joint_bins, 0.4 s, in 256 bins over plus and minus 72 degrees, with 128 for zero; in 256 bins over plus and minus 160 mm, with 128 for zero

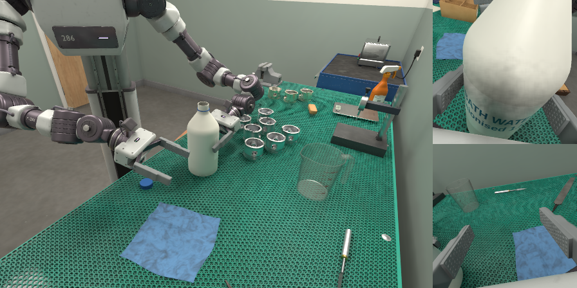R joints 35 5 -62 84 -12 -19 -145, 549 233 924, 48 83 -27, 86 -50 0, 104. L joints 164 143 -146 88 -83 21 -172, 371 336 874, 55 -78 -31, -82 -57 0, 104. Torso joints 771. Camera 1033 206 1294, -82 22 -54, 24 97 3

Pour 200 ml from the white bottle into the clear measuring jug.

128 128 128 128 128 128 128 255 130 130 128 129 127 125 128 255 128
